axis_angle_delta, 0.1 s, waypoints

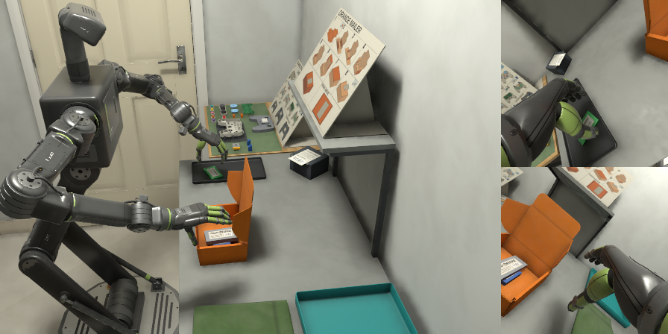R 405 -352 965, 49 18 -85, 80 29 52, 96, tips 15 -10 124, 21 104 125, 4 104 125, -13 105 122, -28 103 103. L 399 194 875, -1 -1 -100, -100 8 1, 72, tips 15 -3 125, 21 -90 125, 4 -91 125, -12 -91 122, -27 -91 108. Base. Camera 466 -1481 1850, 4 85 -52, 100 -6 -1

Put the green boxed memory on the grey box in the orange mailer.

right position: 0.0 -0.1 0.0; rotation: -0.97 0.02 0.24 0.2; thumb: 0.0 0.1 0.0; index: 0.0 0.0 0.0; middle: 0.0 0.0 0.0; ring: 0.0 0.0 0.0; little: 0.0 0.0 0.0
left position: 0.3 3.3 -1.1; rotation: 0.04 -0.01 1.00 13.1; gripper: 7.1; thumb: 0.0 -0.1 0.0; index: 0.0 0.0 0.0; middle: 0.0 0.0 0.0; ring: 0.0 0.0 0.0; little: 0.0 -0.1 0.0
base: 0.0 0.0 0.0
